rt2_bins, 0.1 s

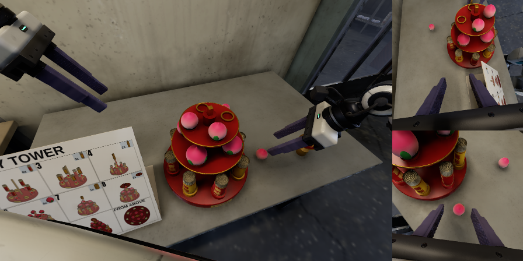R 495 -175 118, 14 43 -89, 94 -33 -1, 68. L 392 299 307, 23 -40 -89, -86 -50 0, 57. Base. Head 12 50. Camera 145 16 542, 63 13 -77, 21 -98 0

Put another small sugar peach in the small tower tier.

0 131 132 121 128 128 132 120 127 144 121 128 128 128 141 128 128 128 128 128
